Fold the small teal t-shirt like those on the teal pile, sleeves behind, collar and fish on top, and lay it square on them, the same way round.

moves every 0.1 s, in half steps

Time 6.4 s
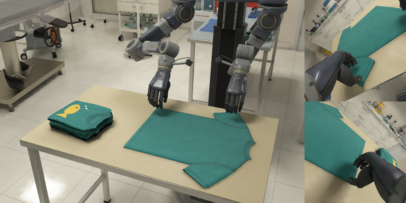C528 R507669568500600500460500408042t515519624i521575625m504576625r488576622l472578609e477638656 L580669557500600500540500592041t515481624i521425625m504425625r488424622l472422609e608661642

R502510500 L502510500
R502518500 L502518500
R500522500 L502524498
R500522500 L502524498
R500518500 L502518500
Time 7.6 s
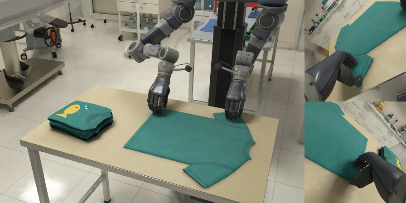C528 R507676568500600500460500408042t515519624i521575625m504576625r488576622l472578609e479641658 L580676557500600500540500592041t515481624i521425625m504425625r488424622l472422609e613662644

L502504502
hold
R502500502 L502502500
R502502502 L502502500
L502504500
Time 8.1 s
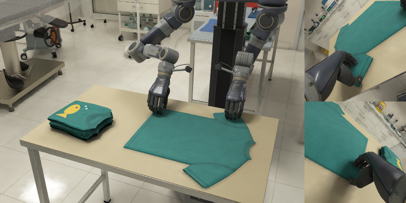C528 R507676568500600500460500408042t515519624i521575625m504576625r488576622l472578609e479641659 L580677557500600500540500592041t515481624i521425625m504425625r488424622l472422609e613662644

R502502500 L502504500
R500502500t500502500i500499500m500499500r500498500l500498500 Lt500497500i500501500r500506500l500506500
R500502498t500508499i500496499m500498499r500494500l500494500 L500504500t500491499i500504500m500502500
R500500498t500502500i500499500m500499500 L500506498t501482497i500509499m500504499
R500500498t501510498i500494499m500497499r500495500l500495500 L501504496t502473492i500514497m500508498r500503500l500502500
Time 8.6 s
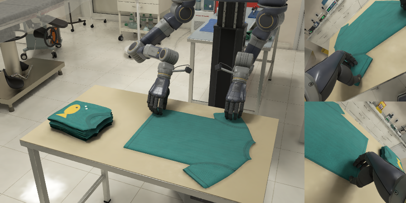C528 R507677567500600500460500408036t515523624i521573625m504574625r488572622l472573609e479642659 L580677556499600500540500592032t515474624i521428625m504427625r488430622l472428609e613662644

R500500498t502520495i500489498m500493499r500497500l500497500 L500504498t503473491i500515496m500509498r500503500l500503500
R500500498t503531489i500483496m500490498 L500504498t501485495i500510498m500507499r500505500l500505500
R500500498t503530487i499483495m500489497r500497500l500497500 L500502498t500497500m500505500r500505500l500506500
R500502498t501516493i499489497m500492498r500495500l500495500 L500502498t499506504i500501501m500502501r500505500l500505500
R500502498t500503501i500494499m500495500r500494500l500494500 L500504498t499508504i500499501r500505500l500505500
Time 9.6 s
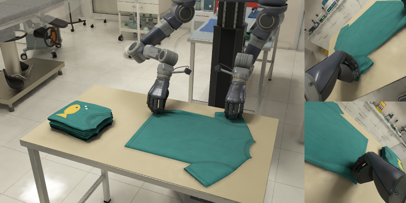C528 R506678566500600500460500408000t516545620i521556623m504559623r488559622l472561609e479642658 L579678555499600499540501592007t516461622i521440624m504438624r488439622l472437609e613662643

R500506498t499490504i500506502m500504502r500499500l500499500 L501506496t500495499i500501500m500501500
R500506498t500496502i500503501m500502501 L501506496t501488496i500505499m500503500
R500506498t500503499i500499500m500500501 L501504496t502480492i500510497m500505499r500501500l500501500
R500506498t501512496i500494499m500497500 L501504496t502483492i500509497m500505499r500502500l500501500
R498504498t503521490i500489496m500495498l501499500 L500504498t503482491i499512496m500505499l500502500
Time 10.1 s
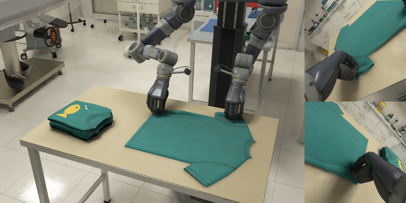C528 R506678565500600500460499408000t516545620i520556623m504558623r488558622l472560609e479641657 L579678554499600500540501592000t515451619i521444623m504442623r488441622l472439609e612663642

Rt503521489i500489495m500495498r500499500 L498504498t503485492i499511496m500504499r500502500l500502500
R500504498t504523487i499486494m500494498r500498500l500498500 L498504498t504481489i499514494m500505498r500502500l501502500
R500504498t504520489 L500504498i499514494m500505498r500502500l501502500
R500504498t505523486i499484493m500495498r500498500l500498500 L500504498t505477487i499517493m500506498r500502500l500502500
R498504498t506524486i500482493m500494498r500498500l500498500 L501504496t506477486
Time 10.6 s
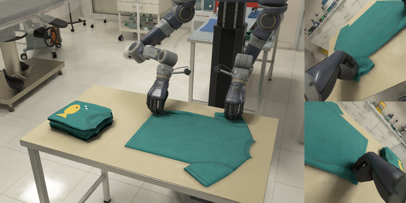C528 R506678564500600500460499408000t514550619i520556623m504554623r488556622l472558609e479641656 L578678553499600500540501592000t514449618i520444623m504445623r488444622l473442609e611662641

Rt506524485i499482492l500498500 L501506496t506476485i499518492m500506497r500501500l500502500
Ri496484493m501493498r500498500l500498500 Lt506476485i499518492m501507497r500502500
Rt503510494i495494497m501495498r500498500l500497500 Lm501507497
R502498500t499475514i498510506m500503504r500498500l500496500 L502500500500500500500t502510506i504499502m500499503r500503500l500504500
Rt501477515m500501504r500496500l500494500 Lt502508506i505501501m500501502r500505500l500505500
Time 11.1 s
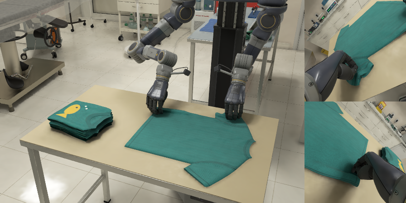C528 R505678564500600500460500408000t513566611i520547621m503551622r488552621l472554610e479641656 L578677553499600499540501591000t513449619i518443625m504445624r488447622l472444609e611662641

R502500500i501506504m501500503r500496500 Lt502507505i503503501m500502502r500505500l500505500
Rt502480511i500501502m501497501r500496500 Lt501501502i501505500m500505500r500505500l500505500
Rt501481510m501496501 Li500505500m500505500l500503500
Ri499498500 Lt501497500i500506499m500505500
Rt501482509i499496499 Li500507499m500506500
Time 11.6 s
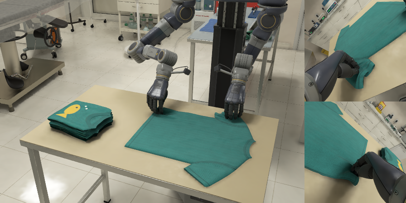C528 R505677563499600499460499408000t514565616i522551626m503550626r488548621l472549610e479641656 L578677553499600499541501591000t514456625i521447626m504449626r488453622l472451609e611662641

Rt502486506m501496498
Rt503500499i498487494m501492495 Lt502484494i499511496m501506497
Rt505513490i496479489m502488493 Lt504467485i498519492m501510495
Rt506515488i496478488m502487493 Lt507454473i496526487m502513492
Rt506514490i496482491 Lm502512493
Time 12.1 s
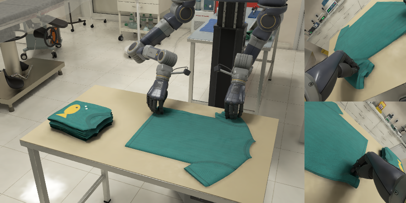C528 R505678563500600500460500408000t513566613i522545623m503544623r488547621l472549610e479641656 L577677553499600499541501591000t513452624i520449626m502453625r488453622l472451609e611662641

Rm502493496
Li496525487
Ri497484491 Lt508461476
hold
hold
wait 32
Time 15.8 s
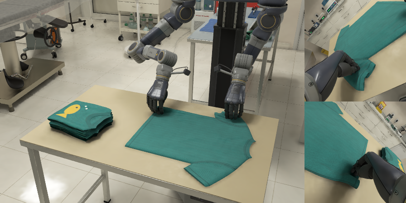C528 R505678563500600500460500408000t514567613i521545623m504541621r488547621l472549610e479641656 L578677553499600499541501591000t514449623i522451625m503453625r488453622l472451609e611662641

R502496502t505509494i498486492m501496498 L502496500
R502490502t504506497i498488494m501498499 L502490500t508462476
R502482500t504498502i499493497m500501501r499502500l500502500 L502484500t506473485i497516492m501507496r500498500l500498500
R502478500t502483508i500502500m499507502r499506500l500505500 L502480500t503490495i498508497m501502498r500497500l500497500
R502476500t500469511i500511502m499512503r500511501l500510500 L502478502t502514501i500491501m500491501r500490500l500490500
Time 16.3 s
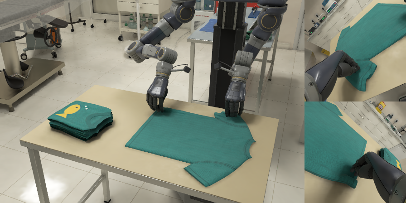C528 R505674563500600500460500408000t514566613i522547623m505541620r487551621l472552609e478640655 L578674552499600500540501591000t513449623i522448626m503452625r488451622l472449609e608662640

R502476502t500472512i500508502m499511504r500507500l500506500 L503478503t502509501i499500499m501496500r500496500l500497500
R502482502t500467513i501514502m499518506r500509500l500507500 L504482501t501516502i499493500m500491501r500492500l500491500
R502486502t499470514i501510502m497518507r500502500l500503500 L502488500t501507502i500495501m500496501r500498500l500498500
R502490502498500502500t499467513i502517501m498520506r500509500l500509500 L502492502498500502500t502512501i500489500m501489500r500491500l500491500
R503492503t498468514i502511502m497517507r500499500l500501500 L503494505t501502500i500498499m501497500r500498500l500498500
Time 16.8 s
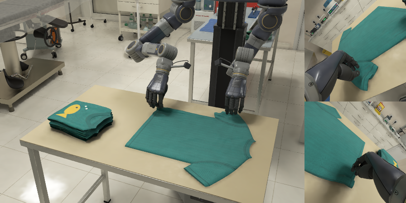C528 R505670564499600499460499408000t514565614i522549620m504547620r487562622l472563610e478639654 L578670553499600499540502591009t515465625i521441627m504441625r488441622l472439610e605661639

R505494505498500502500t497461514i503519502m498523507r500507500l501508500 L505494505498500502500t501510500i499490499m501490500r500490500l500491500
R505494505498500502500t497471510i503510502m498510503r500498500l501498500 L505496505498500502500t500502500i500498499m500499500r500498500l501498500
R505496507498500502500t498470508i502517502m500515502r500506500l500507500 L505498505498500502500t500510500i500490500m500491500r500490500l501491500
R504498509498500502500t500487502i500503502m501502501r500499500l500499500 L505498507498500502500t500502500i500498500m500498500r500498500l500498500
R504498509498500502500t501488500i500508501m501509501r500508500l500508500 L505496507498500502500t500510500i500490500m500490500r500490500l500490500
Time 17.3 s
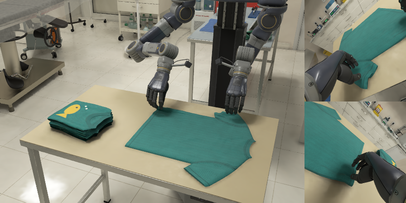C528 R506669565498600497460496409021t512530626i525566624m503565625r487565622l472567610e478640656 L579669554498600497540504591025t515473625i521433626m504433625r488432622l472431610e609662640

R505498507t501496500i498500501m501501501r500501500l500501500 L505496507t500502500i500498500m500498500r500498500l500498500
R505498507498500500500t501490499i499508500m501509500r500510500l500510499 L505498507498500502500t500510500i500491500m500490500r500491500l500490499
R505498507t501499499i498500500m501501500r500501500l500501499 L505500505t500502500i500499500m500498500r500499500l500498499
R505498507498500502500t501491499i498508500m500508499r500509500l500509500 L505500507t500510500i500491500m500490500r500491500l500491500
R505498505t501489500i498511501m500511500r500511500l501508500e497496503 Lt500508500i500492500m500492500r500492500l501494500
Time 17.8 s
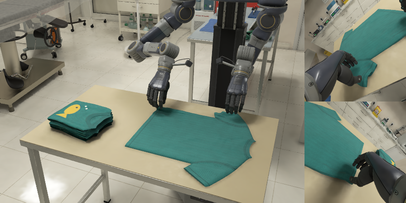C528 R507669567498600495460494409039t513520625i522573625m504573625r487574622l472576609e478641658 L579669555497600495540506591044t515483625i521424626m504423626r488423622l472421609e612663641

Rt501489500e496494499
R502500502l500506500 Ll500497500
Rt501498499i499501500
hold
Rm500499500r500499500 L502502502m500501500
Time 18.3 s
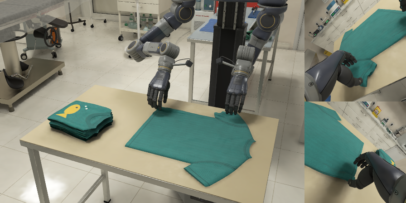C528 R507669567498600495460494409056t515512624i521582625m504582625r487583622l472584609e478640658 L579669555497600495540505591055t515488625i521418626m504418626r488418622l472416609e612663641

R503506507i500499500 L503508503
R504514511498500502500t500502500r500498500l500499500 L503516503t500499500i500501500r500501500
R505520513t501506500i500497500m500499500 L503522503498500500500
R505520513498500502500t500501500i500499500 L505526503l500501500
R504516509 L505524503m500501500
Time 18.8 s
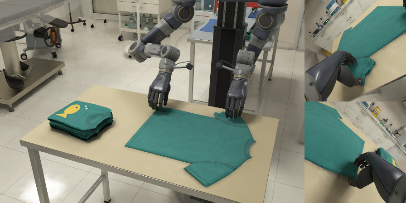C528 R507674570497600494460493409051t515515624i521580625m504581625r487581622l472583610e480643663 L580674556497600495540506591054t515487625i521419626m504419626r488418622l472417609e615662645

R502514502 L505516505
R500516500 L505508505
R502518500 L505506503
R502514500
L502504500
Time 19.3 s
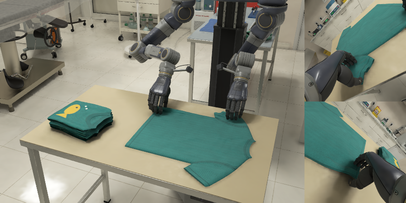C528 R507677570497600493460493409052t515513624i521580625m504581625r487581622l472583610e481644664 L581676557497600495540506591053t515487625i521419626m504420626r488419622l472417609e608658651

L500506500
R502504500 L500506500
hold
L502506500
Rt501499501 Lt501499500
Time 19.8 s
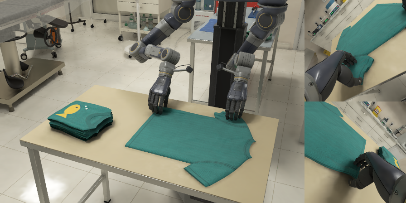C528 R508677570497600494460493409052t514514624i521580625m504581625r487581622l472583610e481644664 L581677557497600495540506591053t515487625i521419626m504420626r488419622l472417609e607657652

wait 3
R502504500 Lt501500500
hold
hold
R502504502500500500500 L500504500500500500500
R502504500502500498500t502499500 L500504498502500500500t501500500
L500504498502500498500
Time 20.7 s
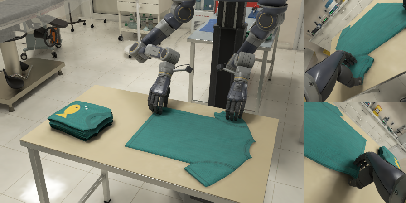C528 R507677570498600495460495409052t515514625i521580625m504581625r487581622l472583610e481644664 L581677556498600496540504591053t515487624i521419626m504420626r488419622l472417609e606658651

R502502500502500498500t501498500 L500504500502500498500
R502502500502500498500 L502504500502500500500
R502502500502500500500t501498500 L502504500502500500500
hold
hold
R502504502t500503500i500498500m500499500r500494500l500494500 Lt500496500i500502500m500501500r500506500l500506500
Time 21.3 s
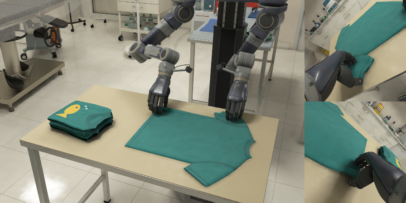C528 R507677570498600497460496408052t515513624i521580625m504581625r487581622l472583610e480643663 L581677556499600498540502591053t515487624i521419626m504420626r488419622l472417609e606658649

Rt500508499i500496499m500498499 L500506500t500490499i500505499m500503499
Rt501514498i500493499m500496499 Lt501485498i500508499m500505499
Rt500501500i501500500m500499500r500503500l500503500 Lt501485498i500507499m500505499r500503500l500502500
Rt500500501i500500501r500498500l500498500 Lt501488498i500506499m500505499r500504500l500503500
R502504500t499494501i500502501m500499501r500502500l500502500 Lt500496500i500504500m500504500r500505500l500505500
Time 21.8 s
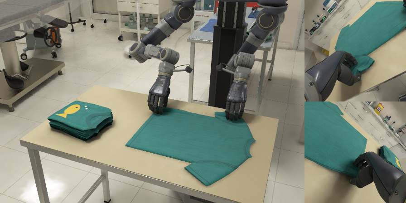C528 R507677570498600497460496408042t516521624i521577625m504578625r487577622l472579610e481644663 L581677556498600498540502591031t516472622i521427625m504425624r488426622l472424609e606658649

Rt500499500i500499500m501500500r500496500l500495500 Lt500500501i500502500l500504500
R502506502t500505500i500496500m500498500r500496500 L502504502t500506502i500499501m500500501r500499500l500499500
Rt501511498i500492499m500496499l500495500 Lt499509502
Rt501518496i499490498m500495499 Lt499510502i500498501r500497500l500496500
Rt501520495i499489498m500493499r500498500l500497500 L502506500i500500501m500501501r500500499l501500500
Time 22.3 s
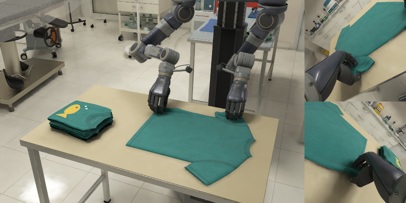C528 R507678570498600497460496408028t516530622i521570625m504575624r487572622l472574610e481644663 L581677556498600498540503591031t515473623i521427625m504427625r488427622l472425609e606658650

Rt501512497r500497500l500497500 Lt499508502r500501500l500501500
Rm500495500r500496500l500496500 Lt500502501i500502500r500506500l500507500
Rt500498501r500495500l500496500 Lt500494499i500505498m500502499r500506500
R502504500t499494503i501500501r500496500l500496500 L504506501t501489498i500508498m500503499r500506500l500505500
Rt499493503i501501501m500500501r500497500l500497500 L502506500t500493499i500505499
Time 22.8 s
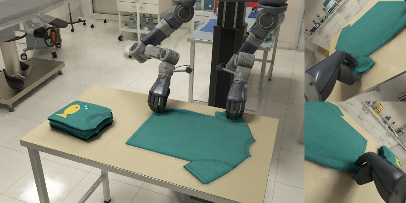C528 R507678570498600496460496409012t516539621i520563624m504568624r487566622l472568610e481644663 L581677557498600498540502591025t515471623i521432624m504429625r488433621l472431610e606658649

R504506501t499494503i501502501r500498500l501497500 Lt500498500i500501500m500501500l500501500
Rt500496501m500500501r500498500 Lm500501500r500502500l500502500
R503506503t500495501r500498500l500498500 L502506500t500503501
Lt500504501l500502500
Rt500495502i500502501 Lt500505502i500499501
L502508500m500500501
Rt499495502i500503501
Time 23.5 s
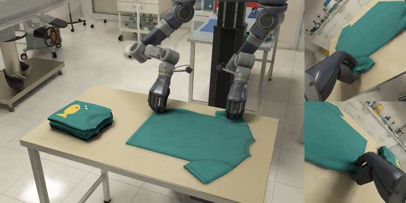C528 R507678570498600496460496409017t516534623i521564625m504568625r487563622l472565610e481644663 L581677556498600498540503591020t516467623i521434625m504430625r488436622l472433610e606658650

R502506500t499493502i500504501m500501501r500503500l500503500 L502508502t499506501i500498500r500498500l500498500
R502506500t499491502i500505501r500506500l500506500 Lt499508501r500496500l500496500
Rt500490502r500506500l500507499 L502506500i500498500r500495500l500495500
Rt500489501i500504500 Lt500509502i500498501
R502506502t500488501i500503500m500502500 Lt500508502i500498501
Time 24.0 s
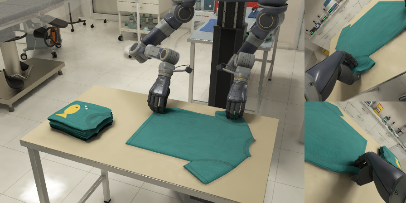C528 R507678569498600496460496409023t515530623i521568625m504568625r487569622l472572609e481644663 L581677556498600498540503591025t515471623i521432625m504431625r488431622l472429610e606658649

Rt499488501 Lt500509502
R503504503t499489502i500502501 Lt500509502
Rt500498501i500501500m500500501r500495500l501495500 Lt500501501i500502500m500501500r500506500l501506500
R502506502t500508499i500496499m500497500 Lt500495499i500505499m500502499
Rt501518496i500491498m500495499 L502506502t501492498i500506498m500503499r500506500
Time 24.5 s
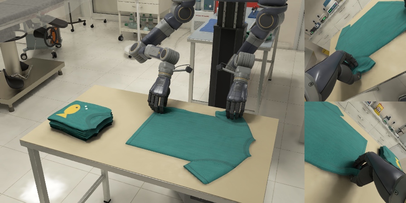C528 R507677570498600497460496408025t515528624i521568625m504568625r487565622l473568609e481644663 L581677557498600498540502591023t515471624i521434625m504431625r488435622l473433610e606658649

Rt502520494i500490498m500495498 Li500504499l500503500
Rt502517494i500491498m500495498r500499500l500498500 Lt501492498i500504499m500503499
Rt501507498m500496500r500498500l500497500 L502504500t501490497i499506499m500503499
R503504503t500499501i500499500m500498500r500498500l500497500 Lm500503500r500501500
Rt499495503i500500501m500500501r500497500l500497500 L502504502t500496499i500503499l500501500
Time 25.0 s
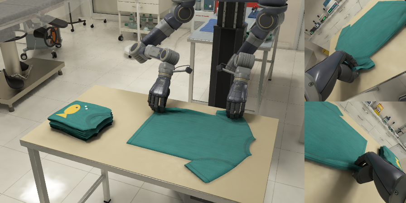C528 R507678569498600496460496409003t517544620i521561623m504562623r487562622l473564609e481644663 L581678556498600498540503591006t516459620i520440624m504436624r488438622l473436610e606658650

R502506502t499494503i500501501l500497500 L502506500t500502501i500501500r500502500l500502500
R502506502t499493503r500498500 L502506500t499504503i500499501r500502500l500503500
Rt499495502i500502501m500500501r500498500l500498500 Lt499506502i500498501m500499501r500502500
Rt499496501 Lt499506502r500502500
Rt499496501i500502501 Lr500501500
Rt499494501i500503501m500501501r500502500l500502500 Lt499506502i500497501r500498500l500498500
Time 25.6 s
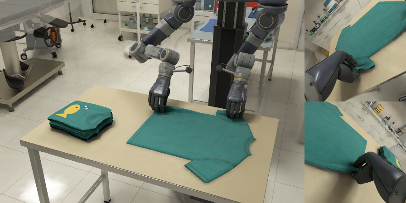C528 R507678569498600496460495409009t516538623i521561624m504562624r487559622l473561609e481644663 L581678556498600498540503591009t516462622i521440624m504437624r488441622l472439610e606658650

Rt499492502m500502501r500505500l500505500 Lt499508502i500496501m500499501r500495500l500495500
Ri500504501r500505500l500505500 Lr500495500
Rt500492502m500503501r500504500 Lt499509502i501496501m500499501
Rt500491502i500504501 Lt500509502i501496501
Rt500490502m500503501 Lt500510502m500499501
Rt499489502i500503501 Lt500510503i500497501
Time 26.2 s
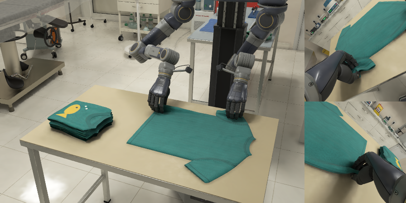C528 R507678569498600496460496409015t515534623i521563625m504564625r487565622l473566609e481644663 L581677556498600498540503591016t515467623i521436625m504436625r488435622l472434610e606658650

Rt499489502i500503501m500502501 Lt500510503
Rt499489502i500503501
Rt499489502m500501501 Lt500510502m500499501
Rm500501501
Rt500490502m500501501 Lt500510502
Lt500510502
Ri501500501 Lm499499500
Lt500510502i500501500
hold
Rt500499501i500497499m500497500r500498500l500498500 Lt500504501i500503500m500502500r500502500l500501500
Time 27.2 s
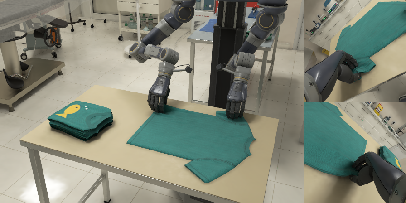C528 R507677569498600496460496409024t515527625i522565626m504565626r487565622l473566609e481644663 L581677556498600498540503591021t515471625i521435626m503435626r488435622l472434610e606658649

R504508501t501507499i499493498m500497499r500492500l500493500 L502508500t500495499i500504499m501503499r500506500l500506500
R502504500t502515496i499489497m500495498 L502506500t501488496i500506498m501504498r500506500
Rt503520494i499488497m500495498r500494500l500494500 L500504498t501486496i500506498m501504498r500505500
R500502500t502517494 L500502498t501488496
Rt501512496i500493498m500496499r500498500 Lt501487495i499506498m500504499
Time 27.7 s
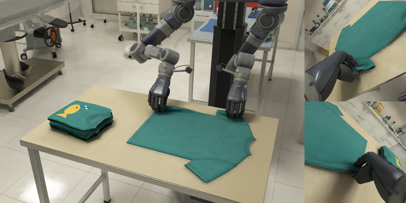C528 R507678569498600497460496408002t516540622i521555624m504559624r487557622l472559609e481644663 L580677556499600498540502591003t516459621i521442624m504440624r488442622l472440610e606658649

R502500502t501510497r500498500l500498500 L502500502t501488495i499507498m500504499l500501500
R502502500t501508498i500494498m500498500 L502502500
Rt500504499i500495499r500498500l500497500 L502504500t502490497r500501500l500501500
Rt500501500i500496499r500498500 L502506500t501492497i500506498m500502500r500502500l500502500
R502504500t500499500i500497499r500498500 Lt501494498i500505499
